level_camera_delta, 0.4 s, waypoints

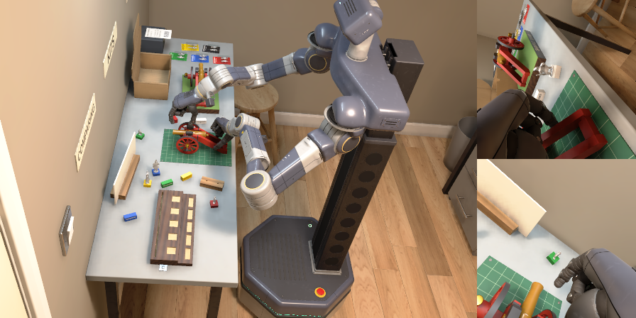R -65 1216 1448, -5 100 -1, -100 -5 1, 31, tips 15 15 123, 15 79 126, 7 44 75, -10 40 66, -21 39 59. L 68 1282 1430, -49 87 -1, 2 0 -100, 26, tips 15 -19 124, 16 -74 125, 7 -45 63, -10 -43 56, -22 -42 51. Base. Camera 2138, 8 69 72, 99 -12 0

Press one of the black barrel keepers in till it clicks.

R499489490501500502501t500499502i500500500m500500500r500500500l499500500 L499504500499500499485t505461486i505539484m500500500r500500500l501501501 B500500500
